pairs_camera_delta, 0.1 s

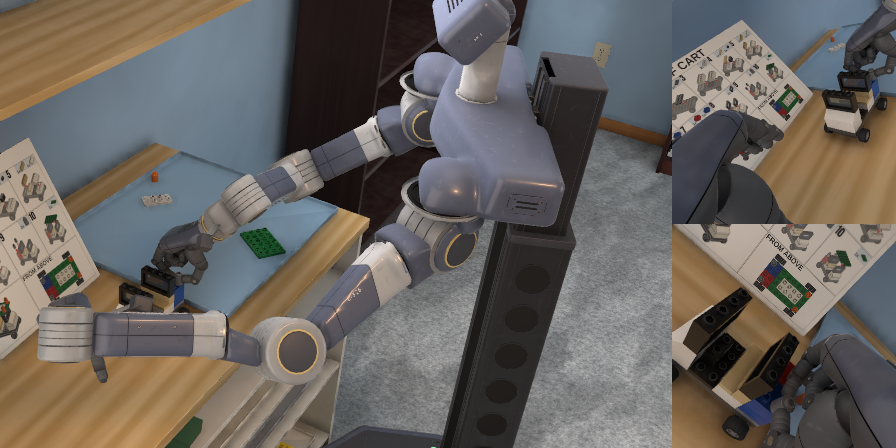R -292 106 1684, -13 83 55, -94 -28 20, 4, tips 18 33 106, 18 59 107, 7 45 63, -10 43 56, -22 42 51. L -371 182 1379, 2 62 78, 42 71 -57, 96, tips 15 12 123, 21 -106 124, 4 -106 125, -13 -107 122, -28 -104 102. Base. Camera 1098, 11 -84 -53

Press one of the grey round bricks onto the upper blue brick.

R: position x=+1 y=+0 z=+0 rotation rx=+0.1 ry=+0.1 rz=+0.0 grip=-4 thumb thumb_x=+1 thumb_y=+7 thumb_z=-3 index index_x=+2 index_y=-10 index_z=-6 middle middle_x=+0 middle_y=-1 middle_z=+0 ring ring_x=+0 ring_y=+0 ring_z=+0 little little_x=+0 little_y=+0 little_z=+0 | L: position x=+0 y=+0 z=+0 | base forward=+0 left=+0 turn_left=+0.0
